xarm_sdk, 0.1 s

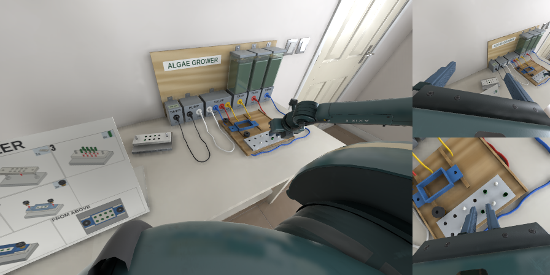R 383 -516 914, 45 -24 -86, -47 -88 0, 21. L 413 173 1360, 82 -46 -35, -56 -79 -26, 110. Base. Head -26 43. Camera 103 -36 1328, 65 -32 -69, -44 -90 0
right.set_servo_cartesian([382.7, -516.2, 913.8, 179.9, -30.9, -27.9])
right.set_gripper_position(162)
left.set_servo_cartesian([413.2, 173.3, 1360.0, -142.9, -64.0, -69.5])
left.set_gripper_position(850)
base.move(0.0, 0.0, 0.0)
head.move(-26.2, 43.5)

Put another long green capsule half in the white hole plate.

right.set_servo_cartesian([381.5, -516.7, 899.9, 179.9, -30.4, -28.4])
right.set_gripper_position(139)
left.set_servo_cartesian([413.4, 172.9, 1360.3, -142.9, -64.0, -69.5])
base.move(0.1, 0.1, 0.0)
